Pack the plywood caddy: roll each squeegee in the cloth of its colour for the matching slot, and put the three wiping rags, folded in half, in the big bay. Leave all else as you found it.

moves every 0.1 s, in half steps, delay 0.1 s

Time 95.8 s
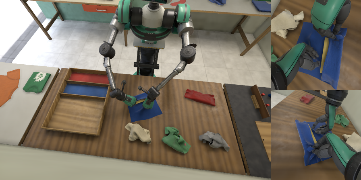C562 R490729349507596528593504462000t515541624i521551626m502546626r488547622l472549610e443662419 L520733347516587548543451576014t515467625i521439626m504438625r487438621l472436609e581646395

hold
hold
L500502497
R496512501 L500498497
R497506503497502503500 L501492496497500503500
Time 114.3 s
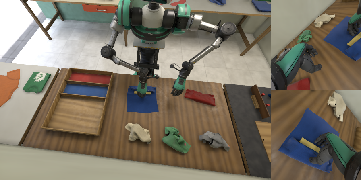C562 R514730372502595530492530405059t515509624i521582626m504583626r487583622l472586609e441673427 L571712365492600503529499596040t514481625i521426626m504426625r487426621l472423609e646630433

R500504511t500502500
R500504508492500500500
R500504506484500502500
R501504504486500500500
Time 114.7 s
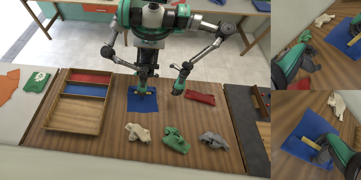C562 R514731374502597525492525403058t515510624i521583626m504583626r487583622l472586609e440674429 L571712365492600503529499596040t514481625i521426626m504426625r487426621l472423609e646630433

R500504503492500500500
hold
hold
R500502500
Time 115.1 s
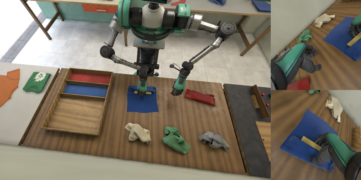C562 R514731374502598521492521403058t514510624i521583626m504583626r487583622l472586609e439675430 L571712365492600503529499596040t514481625i521426626m504426625r487426621l472423609e646630433

Rt501501500
hold
Rt501503500i500498500m500497500r500497500l500496500
R500502497t501508500i500492500m500491500r500492500l500491500
R498502493503500500500t500512500i500499500m500498500r500488500l500487500
R498502493506500500500t500512500i500502500m500501500r500501500l500487500
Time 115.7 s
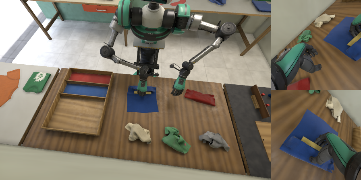C562 R514731373502598522492522403052t515512625i521579626m504579626r487578622l472577609e440674429 L571712365492600503529499596040t514481625i521426626m504426625r487426621l472423609e646630433

R498502493506500500500t500503500i500498500m500498499r500499500l500498500
R498504493506500500500t501505499i500494499m500495499r500498499
R497504492507500498500t501506499i500492499r500498499l500503500
R498502490508500500500t501509499i500494500m500496500r500498500l501500500
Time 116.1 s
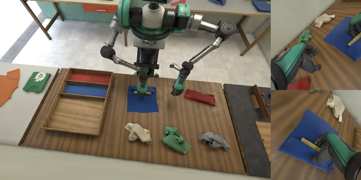C562 R514731372502596527493527404044t515517624i521575625m504576625r487575621l472574609e441674428 L571712365492600503529500596040t514481625i521426626m504426625r487426621l472423609e646630433

R498502490508500500500t500504500m500497500r500496500l500495500
R498502490508500500500t500508500i500493500m500492500r500490500l500495500
R498502490510500498500t500511500i500489500m500489500r500488500l500495500
R498500490511500500500t500512500i500495500m500489500r500495500l500495500
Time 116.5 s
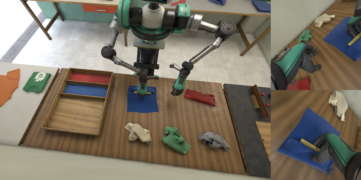C562 R513731370503594533493534406032t515521625i521568625m504569625r487567621l472569609e443673427 L571712365492600503529500596040t514481625i521426626m504426625r487426621l472423609e646630433

R498502490511500500500t500503500i500499500m500499500r501500500
R500504492511500500500t501509498i500495499m500497499r500499500l500494500
R500504492510500498500t501510498i500493499m500497499r500499500l500494500
R498504493507500498500t501512497r500499500
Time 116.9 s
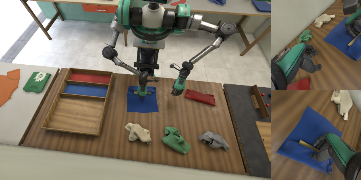C562 R513732369503591541493541409021t515527624i521563625m504564625r488565622l472563609e446673425 L571712365492600503529500596040t514481625i521426626m504426625r487426621l472423609e646630433

R497504494t501507499i500497500r500499500
R499504496501500501500t500507499i500497500l501499500
Rt500506499i500498499m500499500
Rt500507498i500498499m500498500l500498500
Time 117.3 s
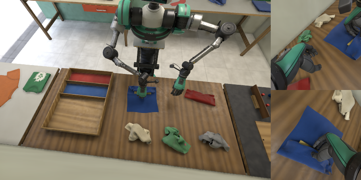C562 R513731368503590543493543410017t515529624i521559625m504562625r488564622l473560609e447672424 L571712365492600503529500596040t514481625i521426626m504426625r487426621l472423609e646630433

Ri500498499r500499500l500498500
Rt501508498
Rt501506499i500499500
R499504501
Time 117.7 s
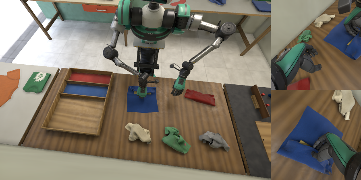C562 R513731368503590543493543410014t515531624i521558624m504561625r488564622l473558609e447672424 L571712365492600503529500596040t514481625i521426626m504426625r487426621l472423609e646630433

Rr500499500
Ri500499500
R500504500497500500500t500500501i500504501m500502501l500501500
R500502500t500501501m500501501l500506500
R501500499494500500500i500504501
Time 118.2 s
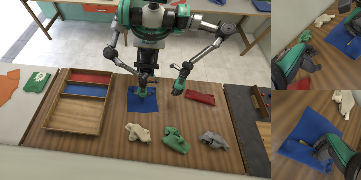C562 R513731368503591542493542410016t515530624i521559625m504562625r488563621l473559609e447672424 L571712365492600503529500596040t514481625i521426626m504426625r487426621l472423609e646630433

R500500497492500500500
R499500496489500500500
R500500494487500502500t500504499e490496502
R498502493487500502500
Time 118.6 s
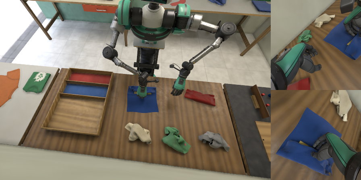C562 R513731367503593537493537407018t515529625i521562625m504562626r488563621l472564609e445672425 L571712365492600503529500596040t514481625i521426626m504426625r487426621l472423609e646630433

R498502493487500502500t500505499
R498502493487502502500t500505499
R500504494487500502500t500504499
R500500494489500500500t500502499
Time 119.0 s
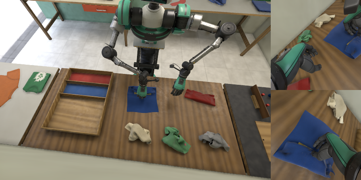C562 R513731365502596529492529405013t515533624i521562625m504562626r488563621l472564609e444672425 L571712365492600503529499596040t514481625i521426626m504426625r487426621l472423609e646630433

R498498493489500500500t500499500
R498498493489500500500t500497501
R500500494487500502500
R500500494487500502500
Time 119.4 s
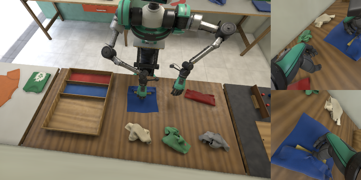C562 R513731363502598521492521403014t515533624i521562625m504562626r488563621l472564609e443673426 L571712365492600503529500596040t514481625i521426626m504426625r487426621l472423609e646630433

R500500494489500500500
R499500496489500500500
R500500497489500500500
R500502497487500502500
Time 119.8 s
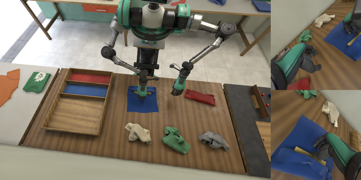C562 R513731362501599513492513401015t515532625i521562625m504562626r488563621l472564609e442673427 L571712365492600503529499596040t514481625i521426626m504426625r487426621l472423609e646630433

R499504496487500502500
R499504496489500500500
R499502496489500500500
R500504497489500500500
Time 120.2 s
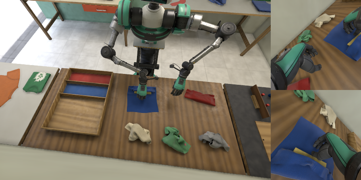C562 R513732361500600505492505400015t515532625i521562625m504562626r488563621l472564609e441674428 L571712365492600503529499596040t514481625i521426626m504426625r487426621l472423609e646630433

R500504497489500500500
R500506497489500500500
R500504497487500502500
R499504496487500502500
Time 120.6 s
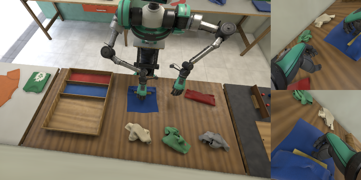C562 R513733360500600496492496400015t515532625i521562625m504562626r488563621l472564609e441676430 L571712365492600503529499596040t514481625i521426626m504426625r487426621l472423609e646630433

R498502493489500500500
R500504492492500500500e499498499
R500504492492500500500
R498502493493500502500
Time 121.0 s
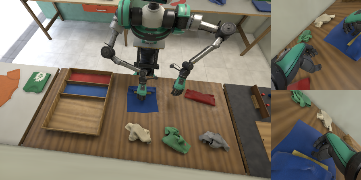C562 R512734358499599489492489401015t515532625i521562625m504562626r488563621l472564609e440676430 L571712365492600503529499596040t514481625i521426626m504426625r487426621l472423609e646630433

R499500496
hold
Rt500501499
hold
hold
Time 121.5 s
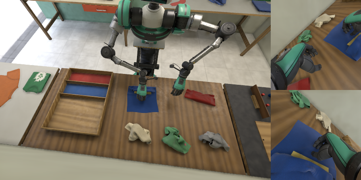C562 R512734357499599487492487401015t515532624i521562625m504562626r488563621l472564609e441676430 L571712365492600503529499596040t514481625i521426626m504426625r487426621l472423609e646630433

R500496500500498500500t500496500i500503500m500504500r500503500l500504500 L494500494500504500500r500499500
R500492500500496500500t500490500i500509500m500509500r500509500l500509500 L486502489497510500500
R497488497500494500500t500487501i500512500m500512500r500512500l500511500 L477504483499516499500
R499484496500492500500t500490500l500509500 L471506478499522499500
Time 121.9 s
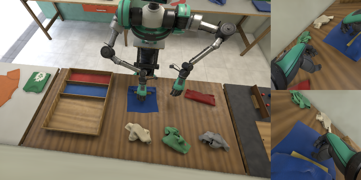C562 R512733357499599487495487401031t515524624i521570625m504570626r488570622l472572609e440675430 L569712363492600503535500594040t514481625i521426626m504426625r487425621l472423609e644629430

R497480494501490499500 L463506472499530499500e475504462
R494478494503490500500 L459508468499534499500e473508459
R491478492503488500500 L459508468499536499500
R491484492503488500500 L460508469499536499500
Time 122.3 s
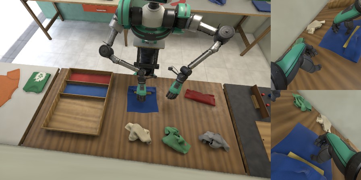C562 R511729356500599488502488401041t515519624i521574625m504574626r488575622l472577609e437672430 L561714357494600504555500583040t514481625i521426626m504426625r487425621l472423609e639629421

R490484490503488500500 L461506471499538499500
R490486490503486500500 L464506471497536497500
R487488487501478501500 L467508471496532499500
R484490485500468503500 L467508474494526500500
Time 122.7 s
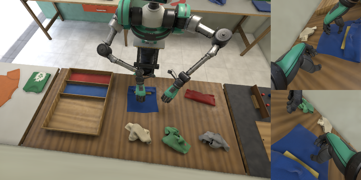C562 R509726353501599490513490401041t515519624i521574625m504574626r488575622l472577609e434669429 L553716351497600504574500567040t514481625i521426626m504426625r487425621l472423609e631628413

R481492485500464503500 L470508476492524500500
R479492482500464503500 L471508478493524499500
R474494481500462503500 L473508479493524499500
R471494478500462503500 L473508476494524500500
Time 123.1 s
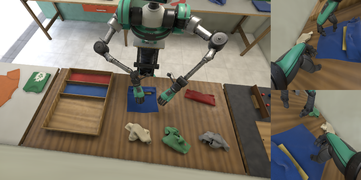C562 R505725350501600490539491408041t515519624i521574625m504574626r488575622l472577609e429663429 L547718346498600500585502553040t514481625i521426626m504426625r487425621l472423609e625632408

R469494475500464503500 L474508478494524500500
R469494475500464503500 L476510479493526499500
R467494474500464503500 L477510480493526499500
R470494474500462503500 L480510480493524499500
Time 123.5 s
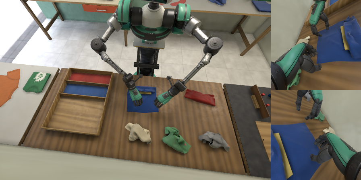C562 R498723345501600491561492421041t515519624i521574625m504574626r488575622l472577609e426657428 L542720341498600496593503537040t514481625i521426626m504426625r487425621l472423609e620639405

R471496475499462504500e504474482 L480510480494524500500e473520485
R473496473499464504500 L481510482494524500500
R474498475500464506500 L486512483493524499500
R478496476500462503500 L488510483493522499500
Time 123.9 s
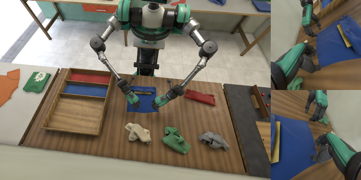C562 R492723339500600490579494440041t515519624i521574625m504574626r488575622l472577609e428654424 L538722337497600493598504520040t514481625i521426626m504426625r487425621l472423609e614643402

R483502478500462503500 L490514485496518499500
R484508479497462503500 L490516485496516499500
R487514479496462504500 L491518486496514499500
R487518479496464504500 L493518487496512499500
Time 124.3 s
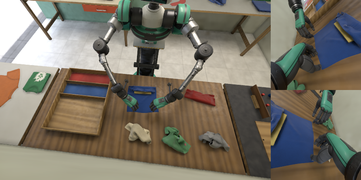C562 R489724335501599490593496463041t515519624i521574625m504574626r488575622l472577609e435657421 L536725334497599490600504508040t514481625i521426626m504426625r487425621l472423609e608648400

R490516482497468506500 L494518489496510499500
R491516486499472504500 L497514492497508500500
R494512489497480503500 L499510496497506500500
R496508493499486501500 L499506496499504499500
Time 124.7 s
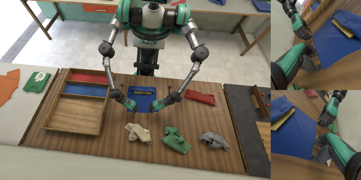C562 R487728331501599488598497482041t515519624i521574625m504574626r488575622l472577609e445658416 L535729332497599488600504502040t514481625i521426626m504426625r487425621l472423609e604651400

R497504497499492501500
L500502500500502500500
hold
hold
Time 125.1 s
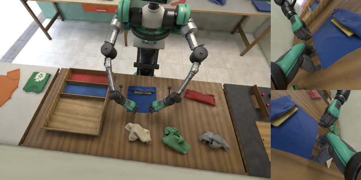C562 R487728331501599488599498486041t515519624i521574625m504574626r488575622l472577609e447658415 L535729332497599488600503500040t514481625i521426626m504426625r487425621l472423609e603651400

R500502500 L501500501500498500500
R500504500503500500500 L500504503503496500500
R500506503 L501508504503496500500
R501508501503500500500 L500512506504494501500
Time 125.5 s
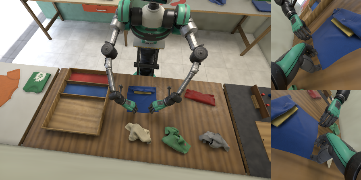C562 R487729331501599489599498486041t515519624i521574625m504574626r488575622l472577609e448658415 L535730332497599489600503502040t514481625i521426626m504426625r487425621l472423609e603652400

R499516501506500500500 L502516507506492500500
R501520501507500498500 L500518506506492500500
R501520501 L500520503
R501516501 L500518500503498500500
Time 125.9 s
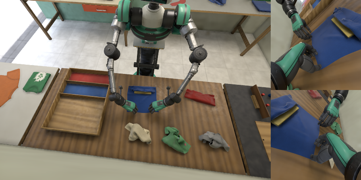C562 R487733331501600493599498485041t515519624i521574625m504574626r488575622l472577609e454659413 L535734333497600492600503507040t514481625i521426626m504426625r487425621l472423609e602653400

R499514501501500501500 L500514500
R499510501 L499510501
hold
R500504500
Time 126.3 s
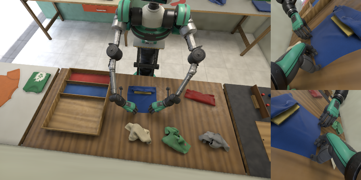C562 R487734332501600493599498485041t515519624i521574625m504574626r488575622l472577609e458659413 L535736333497600493600503507040t514481625i521426626m504426625r487425621l472423609e601655400

hold
Lt501501500
Rt500503501i500497500m500496500r500497500l500497500 Lt501497500i500504500m500503500r500502500l500502500
R501504501t500505501i500495500m500494500r500495500l500495500 L497502500t501494500i500506500m500505500r500505500l500505500
